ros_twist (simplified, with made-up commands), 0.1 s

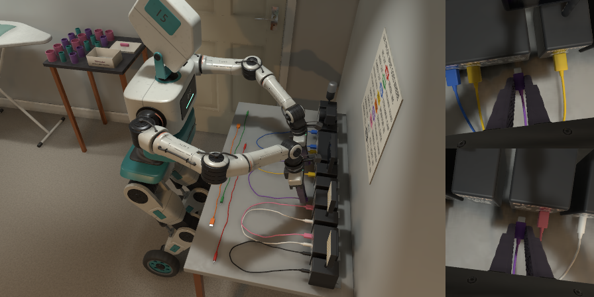R 641 -171 50, 29 -1 -96, -1 -100 0, 16. L 643 42 50, 29 0 -96, -1 -100 0, 16. Base. Camera 545 -1128 1159, -17 72 -68, 98 21 -2

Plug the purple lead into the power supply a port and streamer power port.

right_twist: {linear: {x: 0.032, y: 0.002, z: -0.001}, angular: {x: 0.00, y: 0.00, z: 0.00}}
right_gripper: {position: 0.000}
left_twist: {linear: {x: 0.030, y: -0.006, z: -0.001}, angular: {x: 0.00, y: 0.00, z: 0.00}}
left_gripper: {position: 0.000}
cmd_vel: {linear: {x: 0.000, y: 0.000}, angular: {z: 0.00}}
